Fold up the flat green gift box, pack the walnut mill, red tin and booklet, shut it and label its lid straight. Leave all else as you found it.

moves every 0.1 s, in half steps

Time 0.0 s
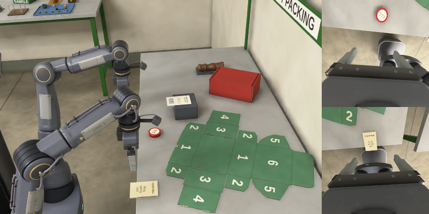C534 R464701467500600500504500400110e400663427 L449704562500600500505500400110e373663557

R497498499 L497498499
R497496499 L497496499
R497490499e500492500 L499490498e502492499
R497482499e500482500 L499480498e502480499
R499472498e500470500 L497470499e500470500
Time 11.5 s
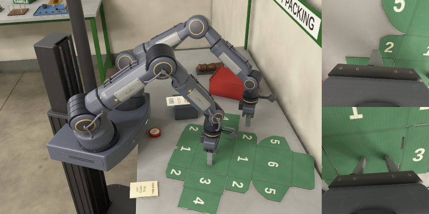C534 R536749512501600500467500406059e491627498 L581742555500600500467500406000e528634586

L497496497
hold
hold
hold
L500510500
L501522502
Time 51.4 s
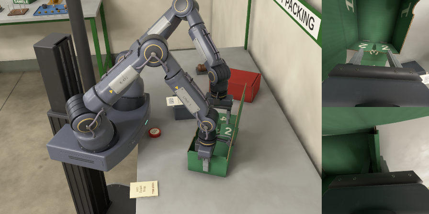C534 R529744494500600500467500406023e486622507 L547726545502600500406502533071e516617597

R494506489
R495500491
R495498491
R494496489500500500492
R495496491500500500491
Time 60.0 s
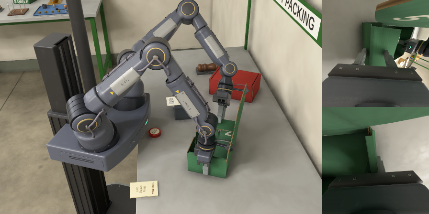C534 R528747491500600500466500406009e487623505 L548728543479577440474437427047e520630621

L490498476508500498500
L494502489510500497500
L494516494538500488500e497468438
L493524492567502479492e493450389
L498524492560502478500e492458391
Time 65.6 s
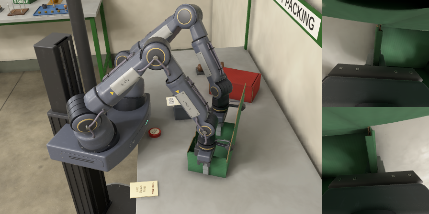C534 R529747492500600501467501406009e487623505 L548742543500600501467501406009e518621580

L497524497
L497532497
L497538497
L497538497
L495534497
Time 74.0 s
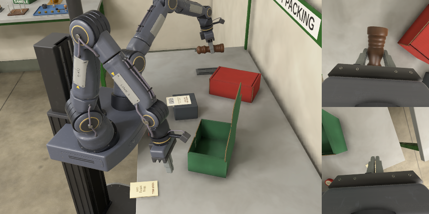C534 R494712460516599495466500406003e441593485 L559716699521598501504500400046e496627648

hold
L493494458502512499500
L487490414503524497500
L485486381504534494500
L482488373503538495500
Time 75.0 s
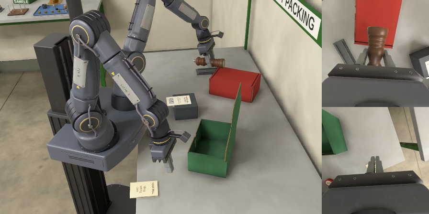C534 R494712460516599495466500406003e441593485 L552713649526596494454507412046e483605633

L482488371504540494500
L481488370503540495500
L482490371503538495500
L481490370503538495500
L480490368503538495500
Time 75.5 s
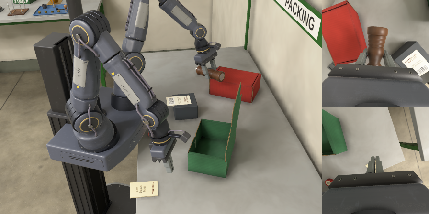C534 R494712460516599495466500406003e441593485 L548711616528595488427513433046e477599625

L482488373503538495500
L481490370503538495500
L484496371503538495500
L484502371503538495500
L486508372503538495500e548512485
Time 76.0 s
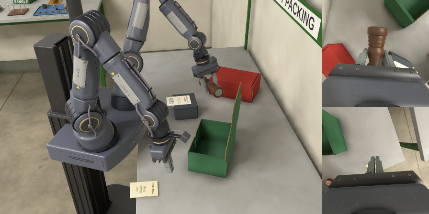C534 R494712460516599495466500406003e441593485 L544710582527595481409518462046e480599621

L488510371504538494500e558514477
L487512370504538494500
L487512370503538495500
L485512370503538495500
L487512374503538495500
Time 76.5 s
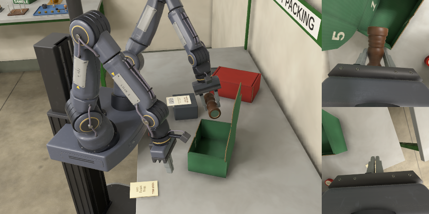C534 R494712460516599495466500406003e441593485 L541714549523594476403523496046e495603611

L485512370502540493500
L487512374502538493500
L487514376503538495500
L490520385503534495500
L500540414501524496500
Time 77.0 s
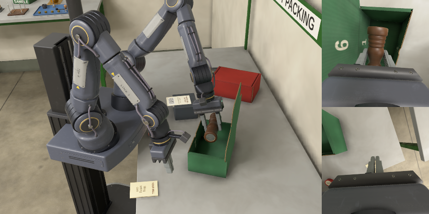C534 R494712460516599495466500406003e441593485 L538719517519594472408527528046e509610591

L509562443501516497500
L517574474
L520576489
L516574497
L512564498
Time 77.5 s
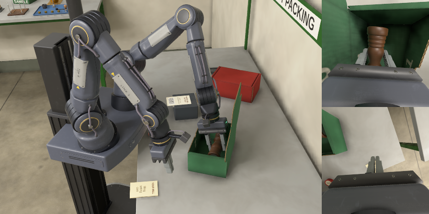C534 R494712460516599495466501406003e441593485 L542739511518594471409527532046e518621577

L508552499
L504538501499500498513e512526479
L503522501e509516489
L501506502e503506497
Le500502500
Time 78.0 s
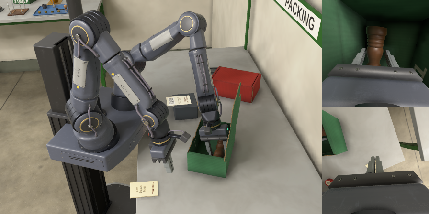C534 R494712460516599495466501406003e441592485 L544745511519594471409528532059e521626572

hold
hold
hold
L494478506
L492450509
L493416511
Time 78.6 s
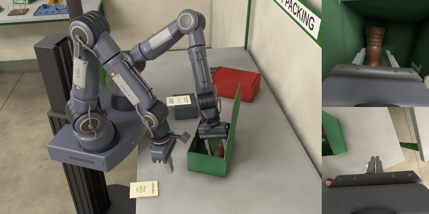C534 R494712460516599495466501406003e441593485 L543741512519594471409528532059e519624575

L490400516501498502500
L490394528499488503500
L489410545497474505500
L489438569497452509500
L487466590496434514500
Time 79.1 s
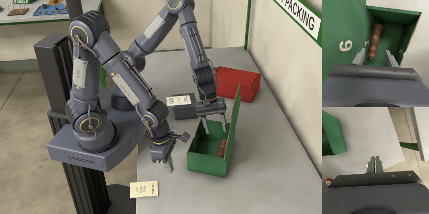C534 R494712460516599495466501406003e441593485 L541718521521594474404525515059e509610591

L487482603497422516500
L486486605495418516500
L486488605495416516500
L486488605497416516500
L484488608497416516500
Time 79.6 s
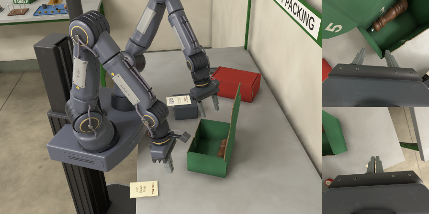C534 R494712460516599495466501406003e441593485 L538715545522596484413512452059e495601601

L484488606495418516500
L483486604494422514500
L483486598496428514500
L489492563499454509500
L495498525
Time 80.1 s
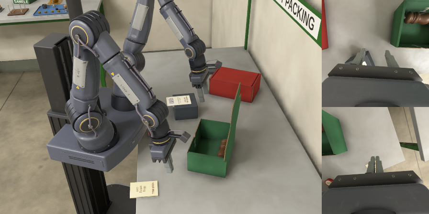C534 R494712460516599495466501406003e441593485 L535712571517598493463500407059e484597610

L499500503
hold
B499501500
L497498499500500500500 B491505500
B479512500
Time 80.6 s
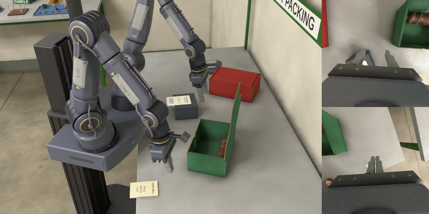C534 R494712460516599495466501406003e440593486 L534712573516599494466500406059e483597611

B466519501
B463521501
B468518501
B483510500
hold
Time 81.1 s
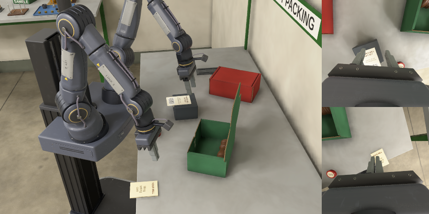C534 R481711475516599494467500406003e429593500 L521712588517598494466500406059e471597625

hold
hold
hold
hold
hold
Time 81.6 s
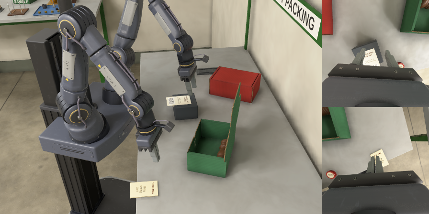C534 R482712474516599495467501406003e429593499 L522712586516598494466500406059e472597624

hold
L470508480500474500523
L440518463500448500500
L421524450500434500500
L420524448500428500500
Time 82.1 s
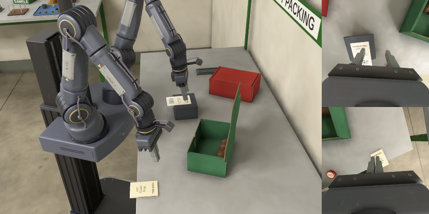C534 R482712474516599495466500406003e429593499 L513715580517598499494500400068e472596618

L418526447500422500500
L413526446500418500500
L411526445500416500500
L408528442500414500500
L405528440498414501500
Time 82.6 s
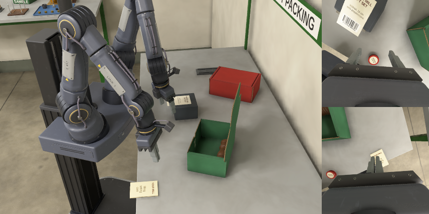C534 R482712474516599495466500406003e429593499 L491722566514598512561501421082e471595594

L404528438497418499500
L428522454497438499500
L464512478498468501500
hold
L501498502
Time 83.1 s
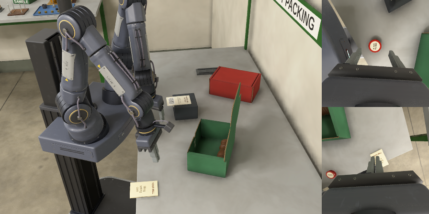C534 R482712474516599495466501406003e429593499 L477727557508598516589500454082e465597579

hold
L498514501
L496540501
L497560503
L497568503e498544415
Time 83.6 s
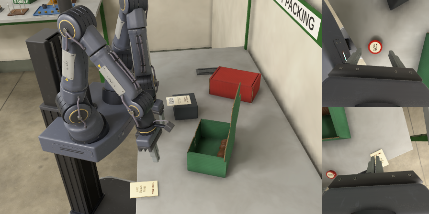C534 R482712474516599495466501406003e429593499 L477734557508598515589500453082e466601571

L497562503e489546415
L499552503e491542432
L499542503e498536448
L499534503e502532461
L499522503e502522474
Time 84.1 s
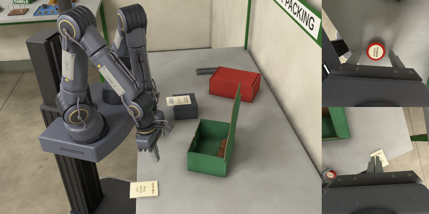C534 R482712474516599495466501406003e429593499 L476747557508598515588500453082e465611554

Le503510489
hold
L498500501500500500496
hold
hold
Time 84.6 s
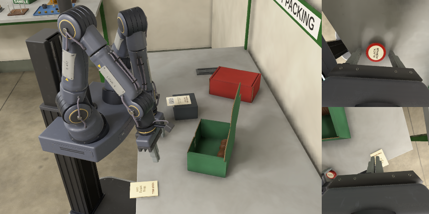C534 R482712474516599495466501406003e429593499 L476748557508598515589500453082e465613552

hold
hold
L499498503500500500496
hold
L499498503500500500496
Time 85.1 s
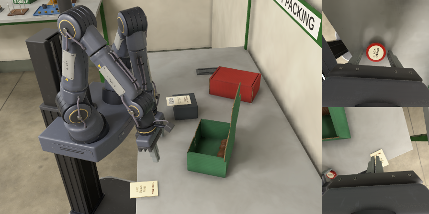C534 R482712474516599495466501406003e429593499 L476748557508598516589500453074e465613552

hold
L501500502500500500496
hold
L498500501498500501496
L498498501
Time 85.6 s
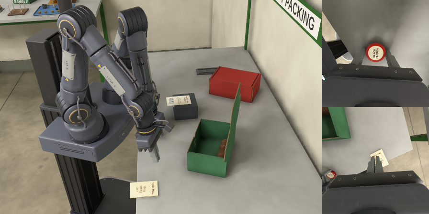C534 R482712474516599495466501406003e429593499 L477748557508599515589500453062e466613553

L498498501500500500496
hold
L499500503500502500496
hold
L499500503500500500496
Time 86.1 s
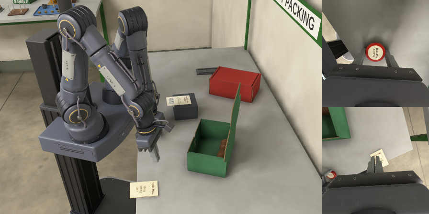C534 R482712474516599495466501406003e429593499 L476748557508599515588500453058e466612553

hold
L498494501
L498488501
L499474503
L499458503
L497438499
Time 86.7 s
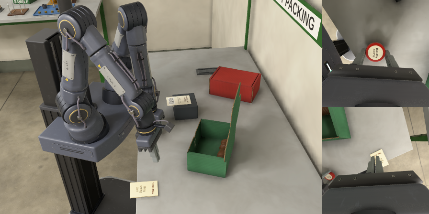C534 R482712474516599495466501406003e429593499 L476743558508599515588501453057e465608558

L497418497
L497404499
L497396499
L497420499
L497458499
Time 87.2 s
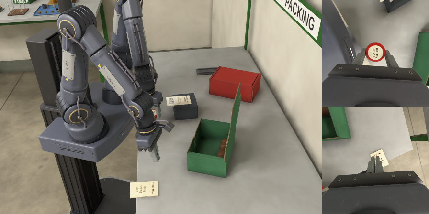C534 R482712474516599495466501406003e429593499 L476721557508599515588500453057e461594584

hold
hold
hold
hold
hold
L499500504
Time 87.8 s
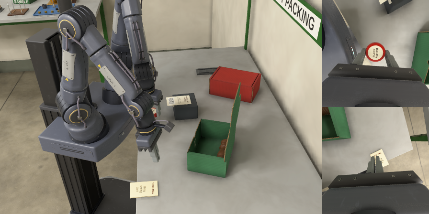C534 R482712474516599495466501406003e429593499 L476720557508599515588501453057e460594585

hold
L499500503
hold
hold
L535488485498526501500
L573478466497554503500
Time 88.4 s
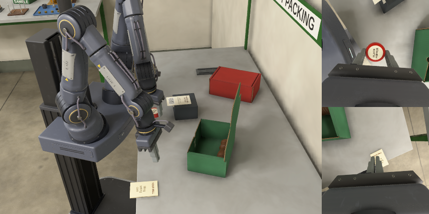C534 R482712474516599495466501406003e429593499 L481718555509599514582501443057e461594586

L602470452497572505500
L609470448497578505500
L612476445497582505500
L613488447497582505500
L615504446497582505500
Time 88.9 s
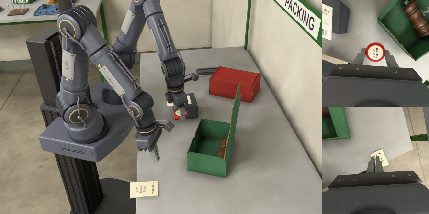C534 R482712474516599495466501406003e429593499 L509713541510599505526502404057e478599589

L612518445497582505500
L605530449497580505500
L593540455495570504500
L560560470497548503500
L531578484498526501500e551560477
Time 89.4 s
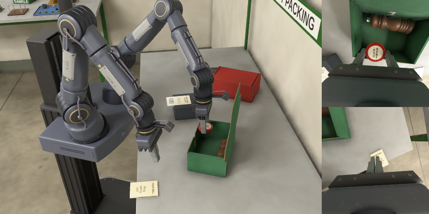C534 R482712474516599495466501406003e429593499 L532725530506600498470500405057e498615585

L506586494
L498582501499504498500
L496572501
L496560501
L498548501
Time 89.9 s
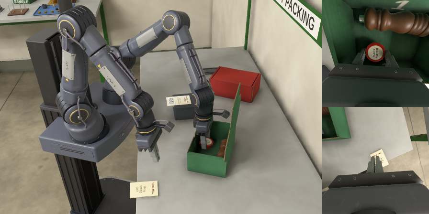C534 R482712474516599495466501406003e429593499 L532744529506600498467500406057e505626578

L498536501500500500512
L501522502
hold
hold
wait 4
L498496501
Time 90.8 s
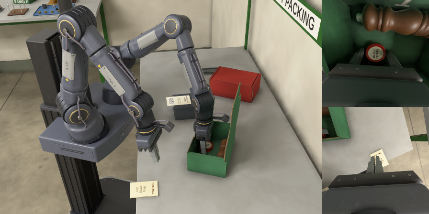C534 R482712474516599495466501406003e429593499 L532748529506600498467500406069e506629576

hold
hold
hold
R476526504501482508540 L498476501
R453554503501462516540 L496450501
R434574503503448522540 L496418501
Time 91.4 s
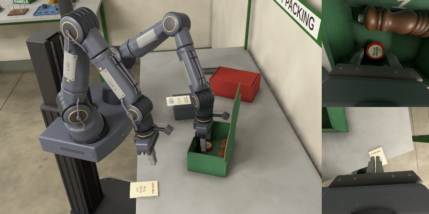C534 R478717474511599497478499402010e432594497 L532743529507600498467500406069e505626577

R434574503503448522540 L495400504
R455550504503466516540 L495390516498500501500
R480518504500486506540 L491394537497500499500
R497498503500498500540 L486426574499500496500
R499496503500500500526 L480454607499500496500
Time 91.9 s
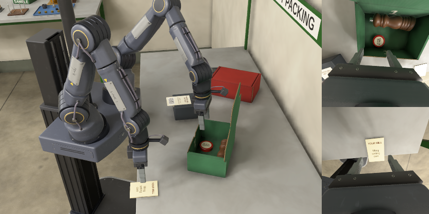C534 R469728474500600500504500400075e440598491 L531720534508600497467499406069e496610591

L479476631498500494500e459456600
L477482638498500494500
L475484638498500494500
L476484640498500494500
L475486638500500494500
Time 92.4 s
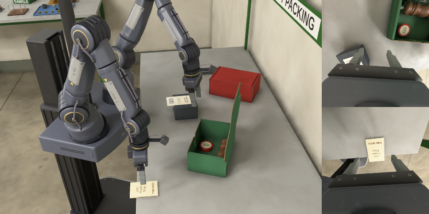C534 R469728474500600500504500400094e440598491 L526714567513599495467499406069e481600617

L478486627500500494500
L486490580
L493496532499500498500
hold
hold
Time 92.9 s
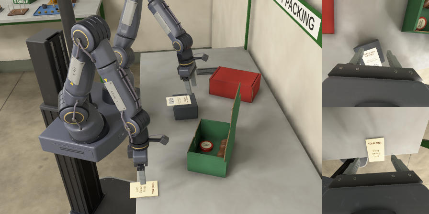C534 R469728474500600500504500400094e440598491 L522712589516598494467500406069e471597626

hold
hold
hold
R498500501
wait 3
R496524499
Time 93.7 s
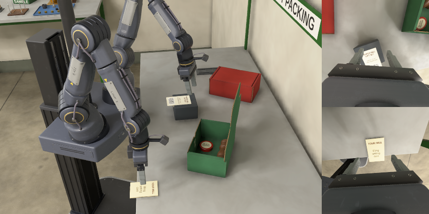C534 R469728475500600500504500400094e440598491 L522712589516598494467500406069e471597626

R496550499
R497568499500498500500
R497570499
R497560499
R497546499
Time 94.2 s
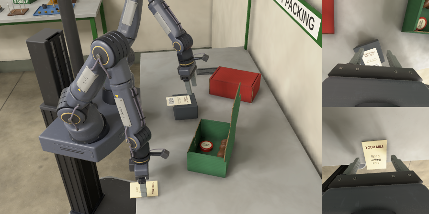C534 R468744474500600500504500400094e454608484 L522712588516598494467500406069e471597626

R498538501
R498532501
R498518501
hold
R498504501
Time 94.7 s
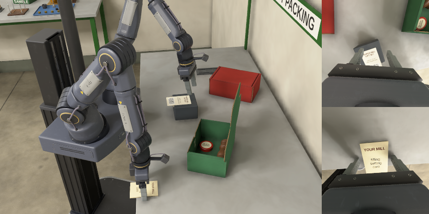C534 R468749474500600500504500400094e458613481 L522712589516598494467500406069e471597626

hold
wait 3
R498498501500500500494
hold
hold
R498500501
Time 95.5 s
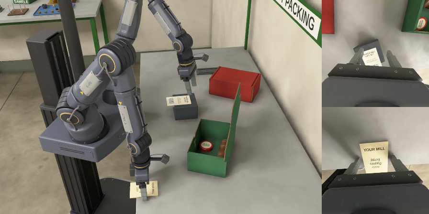C534 R468749474500600500505500400088e458613481 L522712588516598494467500406069e471597626

R498500501500500500494
hold
R498500501500500500494
hold
R498500501500500500494
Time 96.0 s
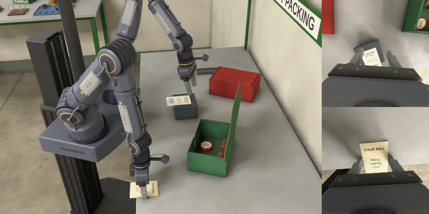C534 R468749474500600500504500400076e459613481 L522712588516598494467500406069e471597626

hold
R498498501500500500494
hold
R500496500500500500494
R500490500
R498478501
R498462501
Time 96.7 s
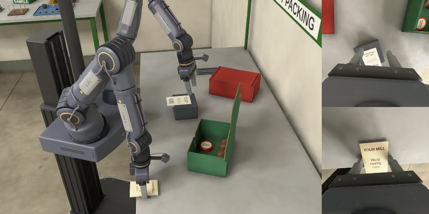C534 R468747474500600500504500400073e457611482 L522712588516598494467500406069e471597626

R498444501
R498424501
R498408501
R498398501
R498408501
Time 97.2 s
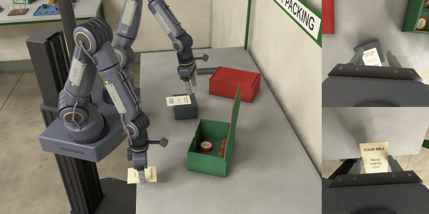C534 R468727474500600500504500400073e439598491 L522712589516598494467500406069e471597626

R498446501
hold
hold
hold
hold
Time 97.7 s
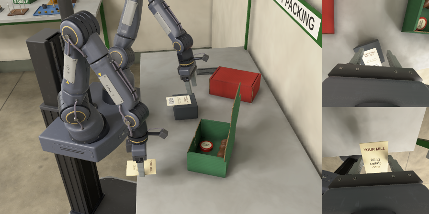C534 R468721474500600500504500400073e432595493 L522712588516598494467500406069e471597626

R538496519499506492500
R580494539498512486500
R610494555496516482500
R618494559497518478500
R621494562498520475500
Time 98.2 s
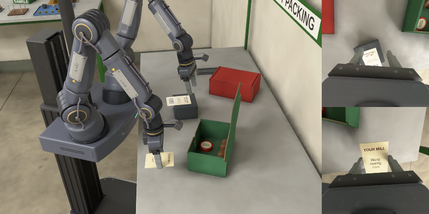C534 R488720484511599497494498400073e440597500 L522712589516598494467500406069e471597626

R620492560499520477500
R623492561497518478500
R622492559497518478500e549528574
R622492559496518476500e549534581
R615494556497518478500
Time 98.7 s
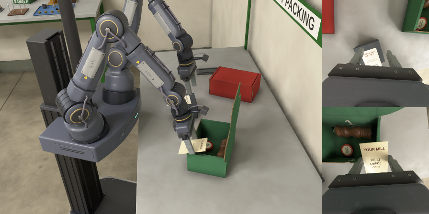C534 R520718499529595491477498403073e453603518 L522712589516598494467500406069e471597626

R599510548498516480500
R579530537499512484500
R549558520499506490500
R518576505
R502580499501502497500
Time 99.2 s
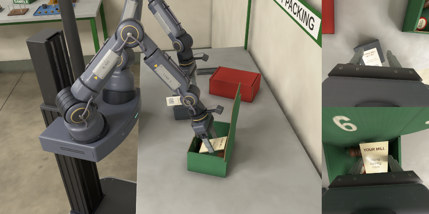C534 R537726507538592487468499405073e466615529 L522712589516598494467500406069e471597626

R496566499
R493550498
R491538499500500500511
R494522500
hold
